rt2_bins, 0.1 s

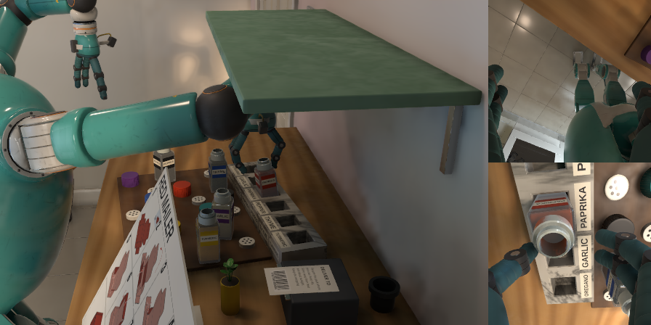R 516 -277 105, 1 -1 -100, -91 41 -1, 58, tips 0 -41 145, 12 34 146, -12 34 146. L 321 196 219, 0 0 -100, 0 -100 0, 126, tips 0 75 145, 12 -74 147, -12 -74 147. Base. Camera -221 -1195 617, 56 73 -40, 80 -61 0

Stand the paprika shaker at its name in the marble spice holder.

0 112 136 126 127 128 126 160 128 129 128 128 128 128 128 128 128 128 128 128 128 128 128 0 128 128 128 128 128 128 128 128 128 128 128 128
